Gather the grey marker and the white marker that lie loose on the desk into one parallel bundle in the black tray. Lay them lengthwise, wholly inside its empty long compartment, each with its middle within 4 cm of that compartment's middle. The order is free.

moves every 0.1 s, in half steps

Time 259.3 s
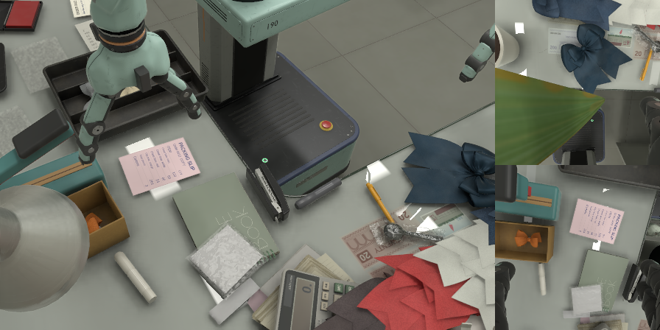C554 R466655378500600500581500559152t500408677i515590678m485590678e469551460 L619644418500600500419500441152t500592677i515409678m485409678e607564506

hold
hold
R500504492498510500500
R502508484496520501500t500504500i500496500m500496500
R504514476494530500500t500507500i500493500m500493500
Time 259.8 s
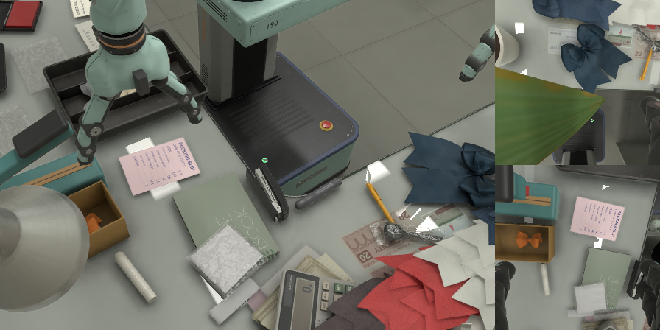C554 R466656376500600499585501553152t500409677i515589678m485589678e469552459 L619644418500600500419500441152t500592677i515409678m485409678e607564505

R503516470492534500500t500510500i500490500m500490500
R504518466492538500500t500511500i500490500m500490500
R503520464491538502500t500509500i500489500m500489500
R503522464489538501500t500507500i500496500m500496500
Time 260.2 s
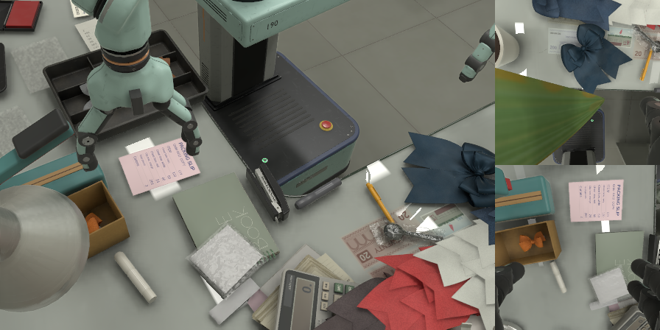C554 R467660369498600493596504529132t500422677i515576679m485576679e470554455 L619644418500600500419500441152t500592677i515409678m485409678e607564506

R505522464489538501500t500505499i500497499m500497499
R505520464490538500500t500496500
R505520464492538500500t500499501i500495500m500495500
R503520464491540502500t500498500i500499500m500499500
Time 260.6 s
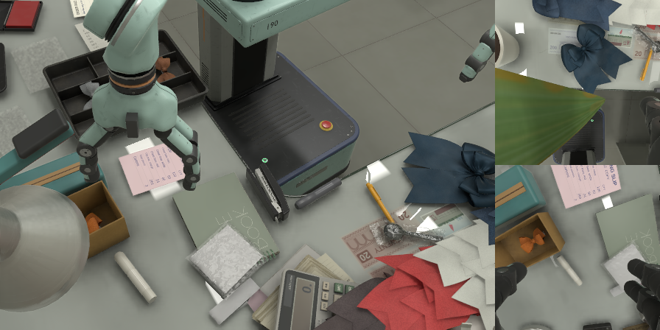C554 R467664362496599488600505505128t500423677i515573678m485573678e472557450 L619644418500600500419500441152t500592677i515409678m485409678e607564506

R505520462489540501500t500505499i500499500m500499500
R505520462489538501500t500505500i500497500m500497500
R503520464490538500500t500501500i500500499m500500499
R503520464492538500500t500501500i500501500m500501500
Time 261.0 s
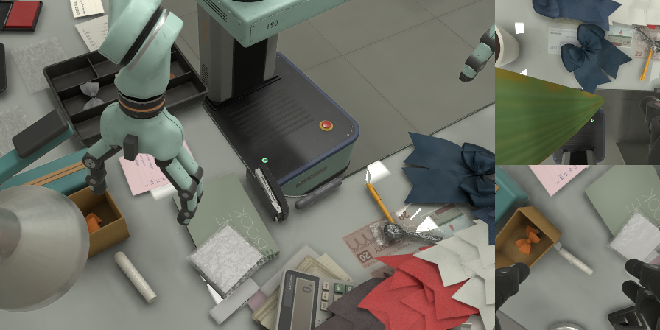C554 R468669353491598483596504472121t500427677i515570678m485570678e475560444 L619644418500600500419500441152t500592677i515409678m485409678e607564506

R505520462491538502500i500502500m500502500
R505520462491538502500
R505520462489538501500
R503522464489538501500
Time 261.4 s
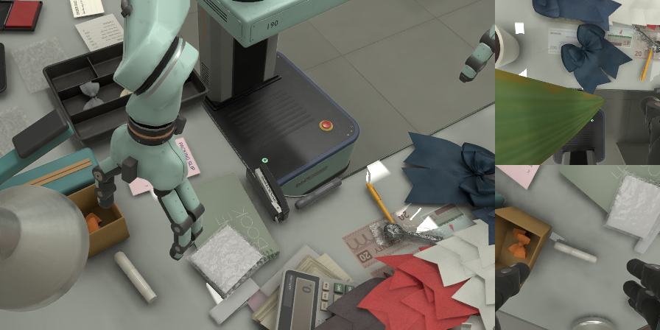C554 R469673345485597481584503447122t500427677i515572678m485572678e480565437 L619644418500600500419500441152t500592677i515409678m485409678e607564506

R505520464490538500500
R504518468492538500500t500499500
R504514474491538502500
R505510481491532502500
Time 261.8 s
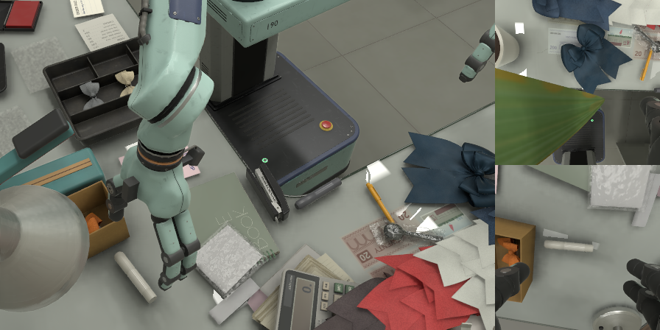C554 R470677339480596480569499427123t500427677i515572678m485572678e486570431 L619644418500600500419500441152t500592677i515409678m485409678e607564506

R503506486494524500500
R500504494496514501500
hold
R500500500
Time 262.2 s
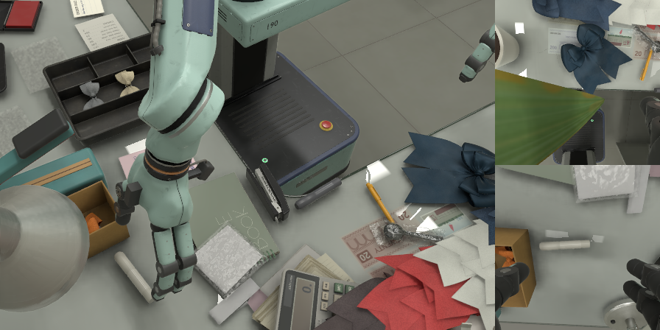C554 R470678336476595480557497418123t500427677i515572678m485572678e489571430 L619644418500600500419500441152t500592677i515409678m485409678e607564505

hold
hold
R494514499t500498500i500502500m500502500
R488530497
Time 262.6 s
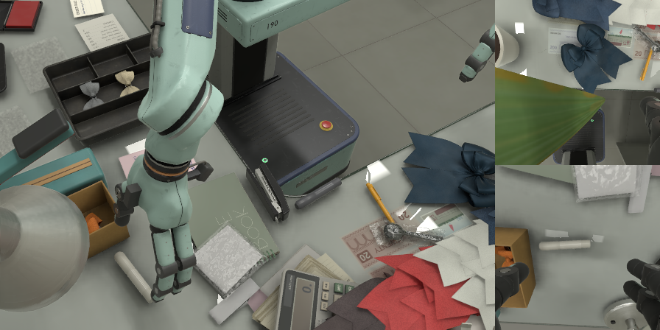C554 R469680336476595480557497418125t500426677i515573678m485573678e489572429 L619644418500600500419500441152t500592677i515409678m485409678e607564505

R483550494
R479560493
R477568492
R479568495
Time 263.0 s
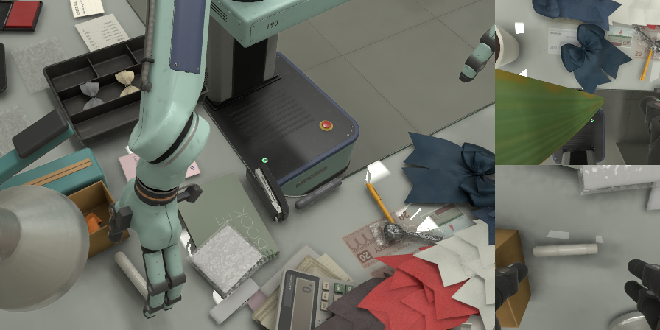C554 R465693335476595480557497418127t500425677i515574678m485574678e488578425 L619644418500600500419500441152t500592677i515409678m485409678e607564506

R486560499
R494546500
R496528501
R500516500
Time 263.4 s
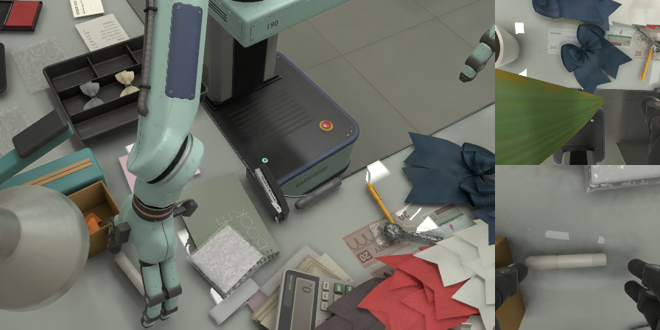C554 R464701335476595480557497418127t500425677i515574678m485574678e487584421 L619644418500600500419500441152t500592677i515409678m485409678e607564506

R506504493
R511500488
R514502487
R511500488
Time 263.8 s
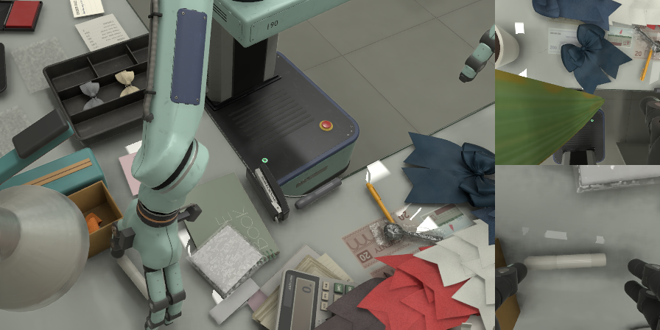C554 R465702333476595480557497418128t500424677i515574678m485574678e488585420 L619644418500600500419500441152t500592677i515409678m485409678e607564505

R506496491
R500492498
R491490510
R486490521
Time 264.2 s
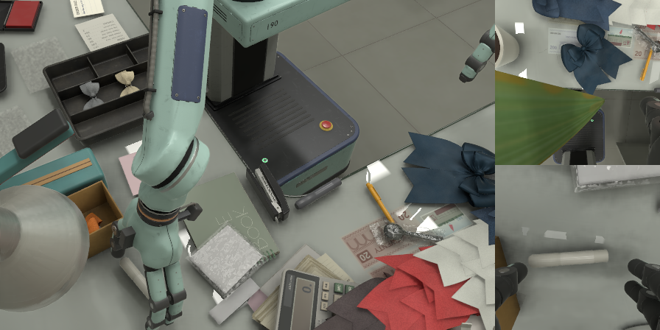C554 R465700333476595479557497418127t500424677i515574678m485574678e488585420 L619644418500600500419500441152t500592677i515409678m485409678e607564505

R487494517
hold
hold
hold
hold
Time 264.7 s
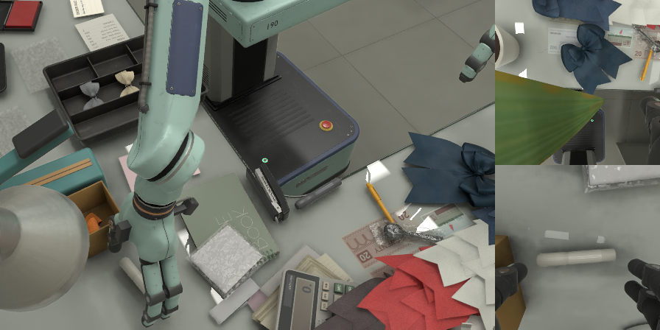C554 R464700334476595479557497418127t500424677i515574678m485574678e487583422 L619644418500600500419500441152t500592677i515409678m485409678e607564505

R502512500
R504524501500498500500
R503526503500496500500
R502516500500496500500
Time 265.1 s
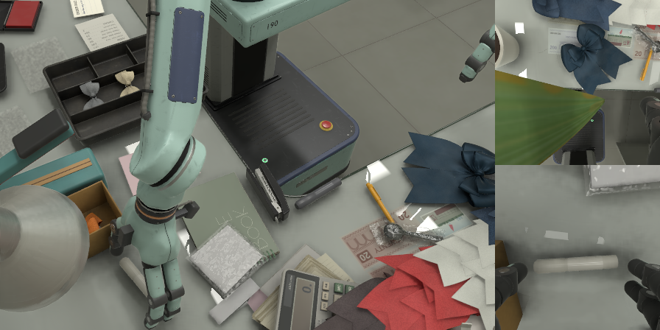C554 R464703335476595479558497419127t500424677i515574678m485574678e487585420 L619644418500600500419500441152t500592677i515409678m485409678e607564505

R502506500
R502502500
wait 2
Rt500505500i500496500m500496500
Rt500508500i500493500m500493500
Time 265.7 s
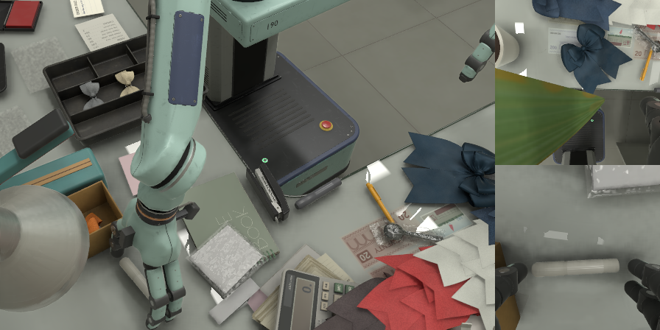C554 R465704335477595479559497419127t500424677i515574678m485574678e487585420 L619644418500600500419500441152t500592677i515409678m485409678e607564505

Rt500511500i500490500m500490500
Rt500504500i500499500m500499500
Rt500503501i500497501m500497501
Rt500507501i500493501m500493501
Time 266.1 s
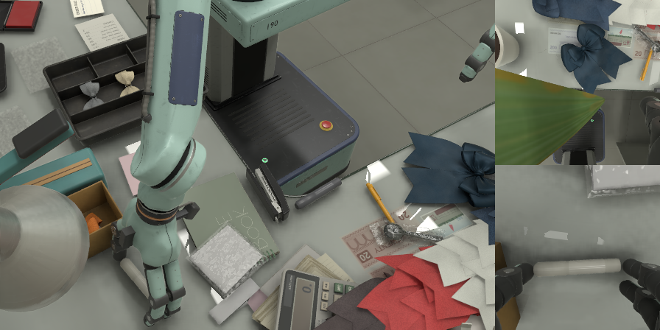C554 R465704335477595479559497419113t500433677i515567678m485567678e487585420 L619644418500600500419500441152t500592677i515409678m485409678e607564505

Rt500511501i500490501m500490501
Ri500490500m500491500
R501494502t500509500i500489500m500492500
R503480503t500509500i500488500
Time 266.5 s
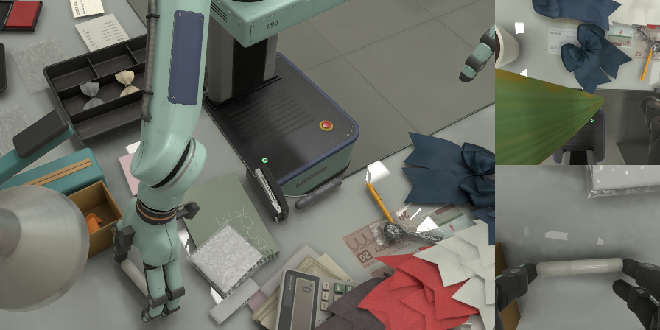C554 R465704335477595479559497419100t500438678i515564678m485557679e487585420 L619644418500600500419500441152t500592677i515409678m485409678e607564505

R507460504t500510499i500487500m500495500
R511442505t500511499m500496499
R515426508500504500500t500508499i500489500m500499499
R519414513500514500500t500504500i500490500m500502500
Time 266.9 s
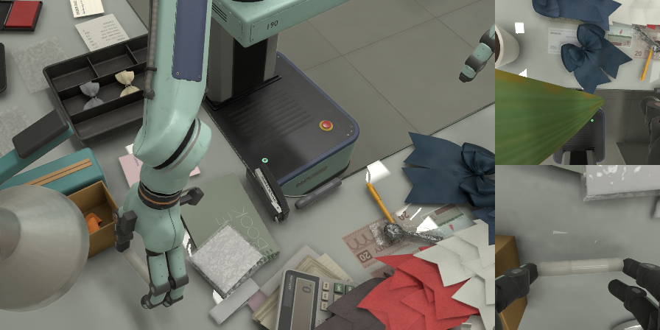C554 R467693336477595479558496419096t500439677i515564678m485552678e488578425 L619644418500600500419500441152t500592677i515409678m485409678e607564505

R524416527502526500500t500502500i500491500m500504500
R528428546502534500500t500501500i500492500m500504500
R529450565502538500500i500494500m500504500
R529474582502540500500t500502500
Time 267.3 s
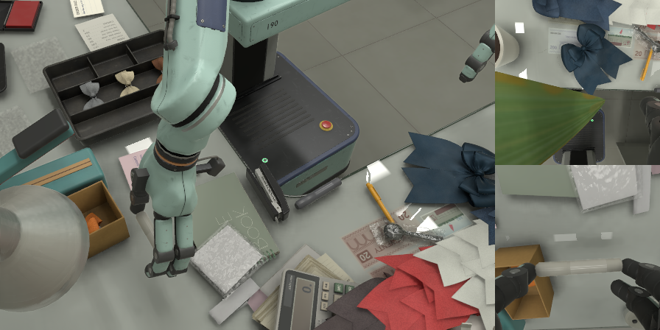C554 R472678345473595485539496408100t500437676i515563678m485556678e493568433 L619644418500600500419500441152t500592677i515409678m485409678e607564505

R529492590501542502500i500496500
R529504592501542502500t500502500m500502500
R527508591501540502500
R526510593502540500500
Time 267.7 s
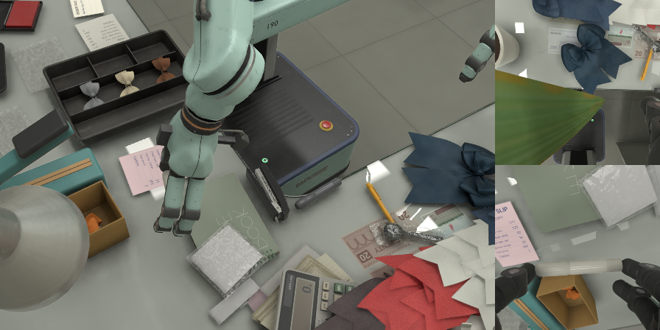C554 R477678364469595493511497401102t500436676i515563678m485558678e497560441 L619644418500600500419500441152t500592677i515409678m485409678e607564505

R526508593502542500500
R526508593502542500500
R522508592502540500500t500501501
R518508593502540500500
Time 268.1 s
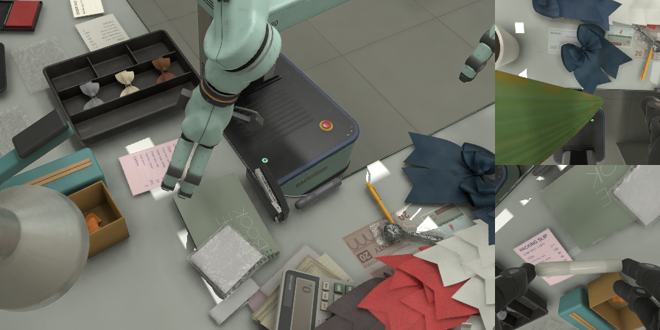C554 R482680384468595503481497402102t500436676i515563678m485559678e499554448 L619644418500600500419500441152t500592677i515409678m485409678e607564505

R508508593502540500500t500502500
R495510594502540500500
R480512590502540500500m500501500
R464512586502540500500
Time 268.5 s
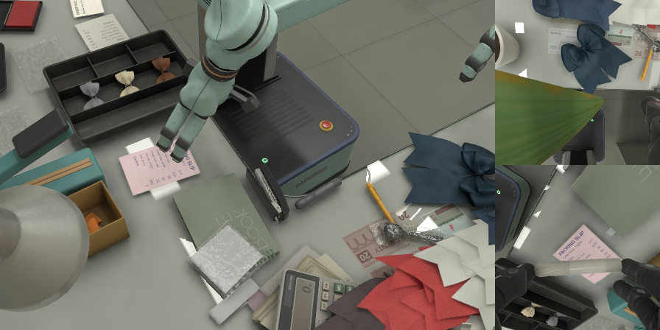C554 R482681401469595511457496410103t500436676i515563678m485559678e496550454 L619644418500600500419500441152t500592677i515409678m485409678e607564505

R453510581502542500500
R445510579502542500500
R442510576502540500500
R442510576502540500500
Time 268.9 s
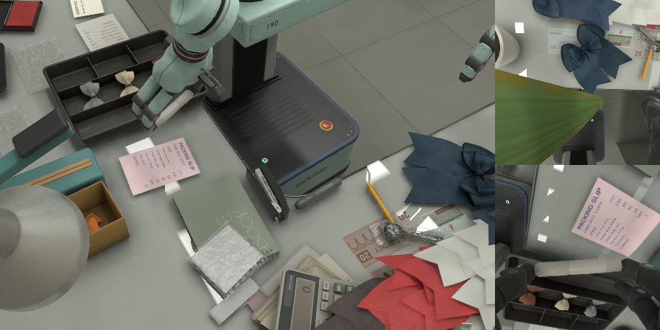C554 R471684420474594521430497429103t500436676i515563678m485559678e488548459 L619644418500600500419500441152t500592677i515409678m485409678e607564505

R447510571501540502500
R453508563501540502500
R464506547501536502500
R473504534502530500500
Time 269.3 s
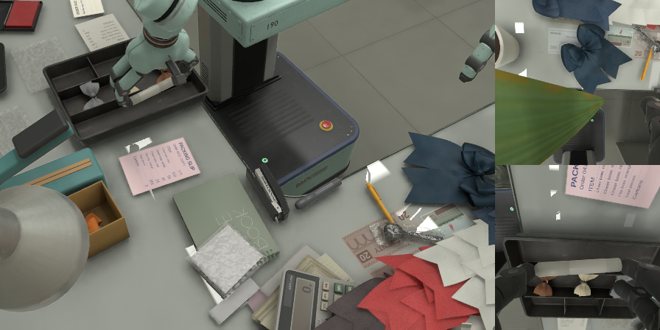C554 R461686433480594528413496451103t500436676i515563678m485559678e481547463 L619644418500600500419500441152t500592677i515409678m485409678e607564505

R484502521500520500500
hold
R500500502
hold
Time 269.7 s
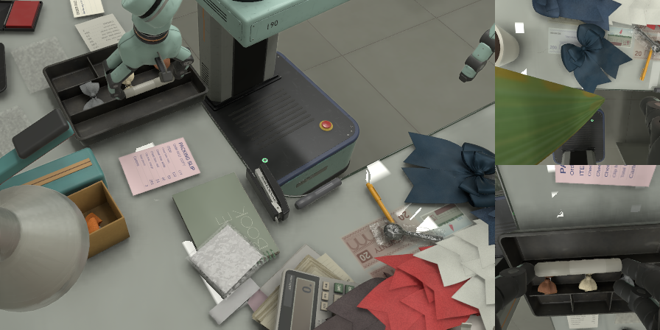C554 R459686436483594529409496460103t500436676i515563678m485559678e479547464 L619644418500600500419500441152t500592677i515409678m485409678e607564505

R500500500502500500500
hold
hold
R488514491
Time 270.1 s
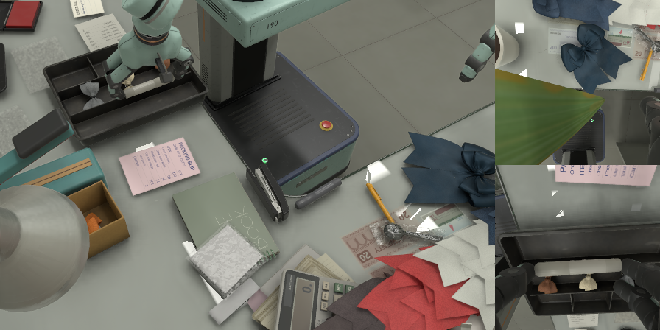C554 R459686436483594530409497460103t500436676i515563678m485559678e480547463 L619644418500600500419500441152t500592677i515409678m485409678e607564505

R475530485500502500500
R477544486
R489550493
R498552500
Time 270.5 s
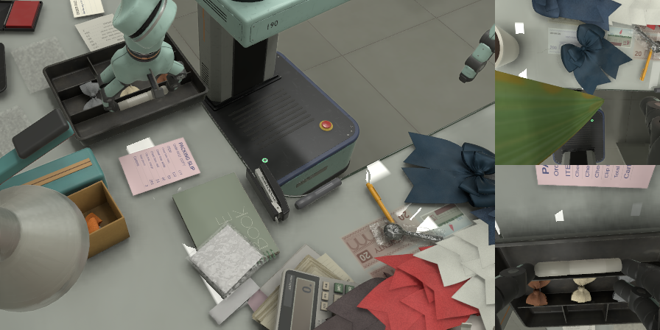C554 R455694434483594531408497461103t500436676i515563678m485559678e485552452 L619644418500600500419500441152t500592677i515409678m485409678e607564506

R500550500
R500538500
R500526500
hold
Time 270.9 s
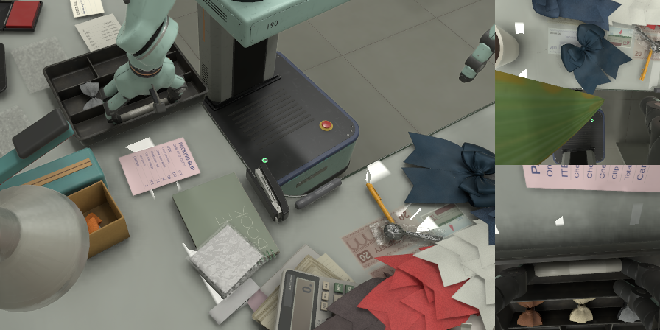C554 R455703434483594531408497460103t500436676i515563678m485559678e487557444 L619644418500600500419500441152t500592677i515409678m485409678e607564506

hold
hold
hold
Rt500501500i500498500
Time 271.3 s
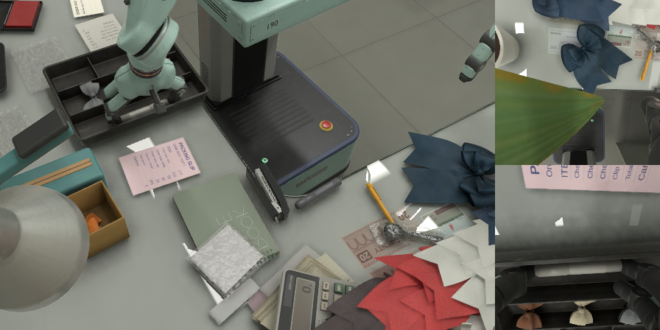C554 R455703434483594530408496460103t500436676i515563677m485559678e487558444 L619644418500600500419500441152t500592677i515409678m485409678e607564505

Rt500501500i500500501
R502500500t500499500i500501500
Rt500499500i500501500m500501500
R500498500t500498500i500501500m500502500
R500490502t500498500i500501500m500503500
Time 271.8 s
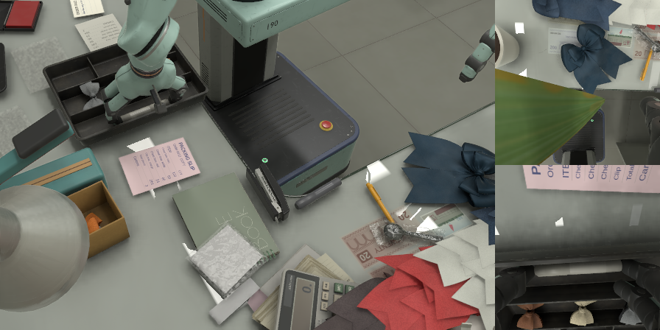C554 R455703434483594530408496460105t500434676i515564678m485560678e487557444 L619644418500600500419500441152t500592677i515409678m485409678e607564505

R501470502t500495500i500505500m500506500
R507450504t500493500i500507500m500510500
R514428501t500492500i500509500m500511500
R525418498498500500500i500506500
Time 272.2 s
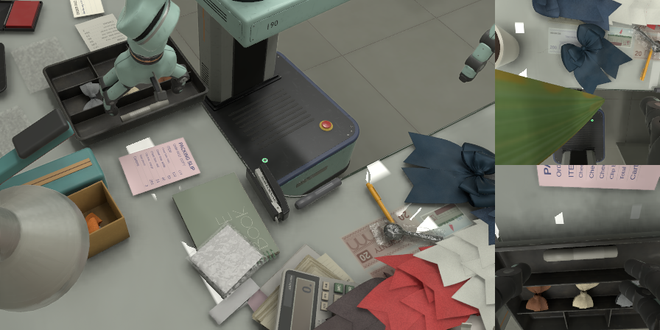C554 R456693434483594530408496460119t500428676i515570678m485569679e485551454 L619644418500600500419500441152t500592677i515409678m485409678e607564505

R550428482495498497500
R577450466489494493500t500499500
R593476451484492490500
R600494447481490487500
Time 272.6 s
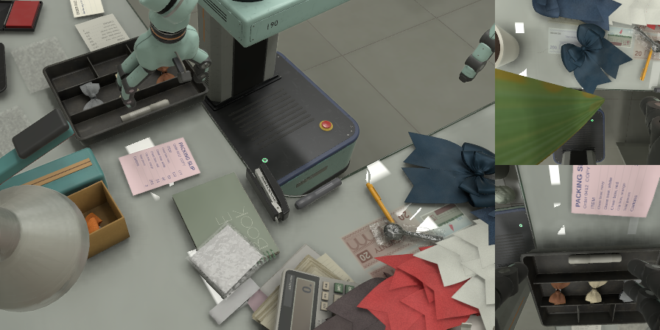C554 R471683428487597522410497457125t500425676i515573678m485573678e479545467 L619644418500600500419500441152t500592677i515409678m485409678e607564505

R600502447477490486500
R600502447475490485500
R600502445475490483500
R600502445475488483500
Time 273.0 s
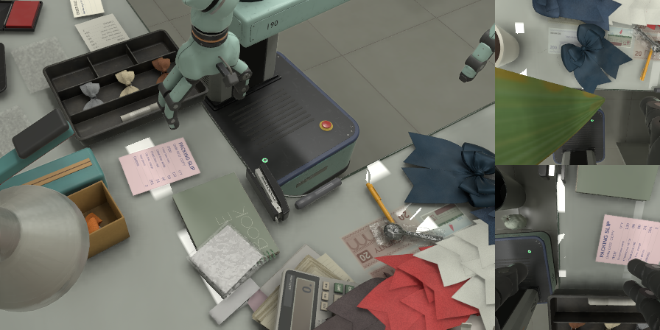C554 R492683416495600505413498451126t500425676i515573678m485573678e482545467 L619644418500600500419500441152t500592677i515409678m485409678e607564505

R600502445473490483500
R600502445473490483500
R599502444473490483500
R599502444475488485500
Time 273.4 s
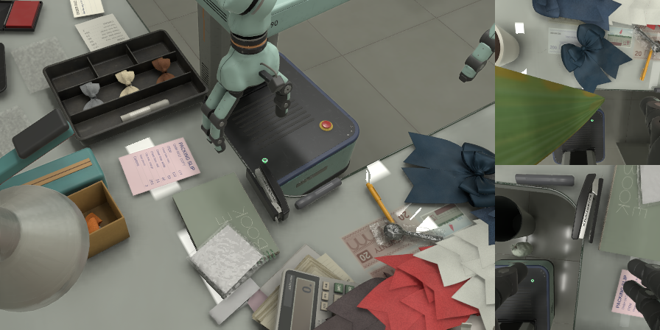C554 R513684405506599488417498445126t500425676i515573678m485573678e489545465 L619644418500600500419500441152t500592677i515409678m485409678e607564506

R600502445475488485500
R598504446473490483500
R586504454473490483500
R570502460473490483500
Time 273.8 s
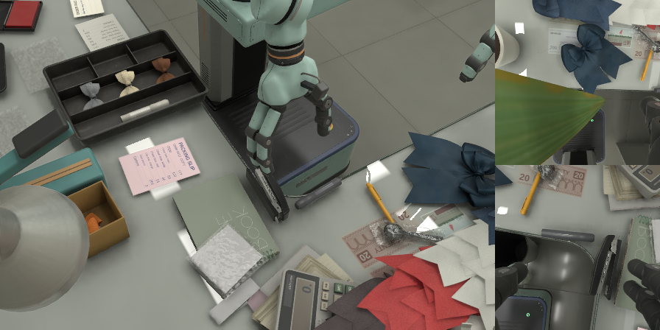C554 R533684393518594472421497439126t500425676i515573678m485573678e496547460 L619644418500600500419500441152t500592677i515409678m485409678e607564506

R552502472477490486500
R536502480482492489500
R517502490489496493500
R505500497
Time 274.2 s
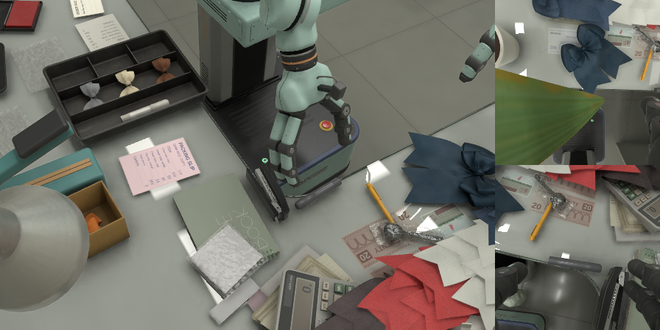C554 R541684389526589462424494435126t500425676i515573678m485573678e498548457 L619644418500600500419500441152t500592677i515409678m485409678e607564506

hold
hold
hold
R509516496
